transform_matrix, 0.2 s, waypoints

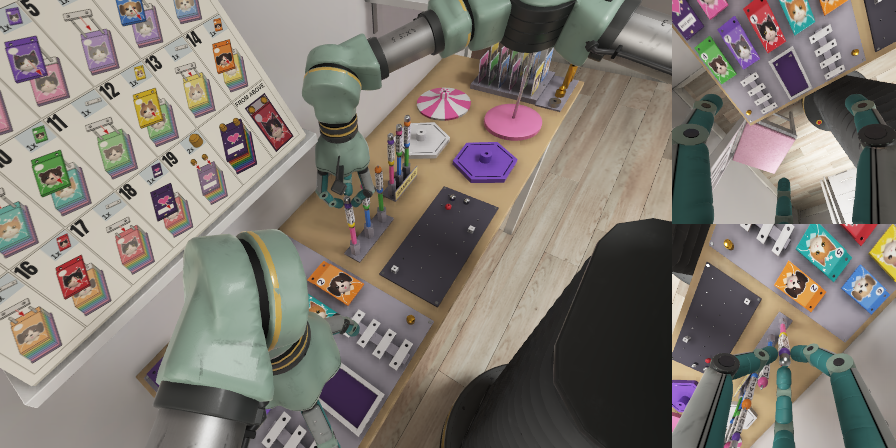R 596 -33 189, 0 4 -100, 100 7 1, 19, tips 0 -17 146, 15 8 146, -16 9 146. L 421 270 257, 0 0 -100, 0 -100 0, 142, tips 0 82 147, 71 -41 147, -71 -41 147. Camera 282 303 699, 45 -42 -79, -79 -59 -14
right matrix: -0.070 0.998 0.005 0.596 0.997 0.070 0.043 -0.033 0.042 0.008 -0.999 0.189; gripper: 0.019; thumb: 0.000 -0.017 0.146; index: 0.015 0.008 0.146; middle: -0.016 0.009 0.146
left matrix: 1.000 0.000 -0.002 0.421 0.000 -1.000 0.000 0.270 -0.002 0.000 -1.000 0.257; gripper: 0.142; thumb: 0.000 0.082 0.147; index: 0.071 -0.041 0.147; middle: -0.071 -0.041 0.147

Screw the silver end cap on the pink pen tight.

right matrix: -0.069 0.998 0.004 0.596 0.997 0.068 0.043 -0.033 0.042 0.007 -0.999 0.189; gripper: 0.011; thumb: 0.000 -0.013 0.146; index: 0.011 0.006 0.146; middle: -0.012 0.007 0.146
left matrix: 1.000 0.000 -0.001 0.421 0.000 -1.000 0.000 0.270 -0.001 0.000 -1.000 0.257
